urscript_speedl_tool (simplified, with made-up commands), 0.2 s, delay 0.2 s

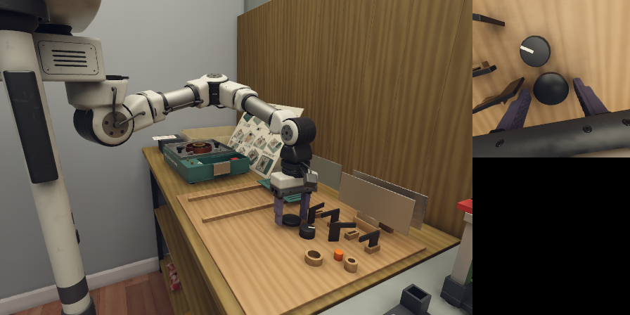R 144 338 591, 0 100 -1, -92 -1 -40, 66. Base. Camera 1217, 0 29 96, 100 -1 0

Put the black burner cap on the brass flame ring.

speedl(in_tool([0.001, 0.000, 0.002, 0.00, 0.00, 0.00]), a=5)
rq_move(194)
set_base([0.000, 0.000, 0.00])
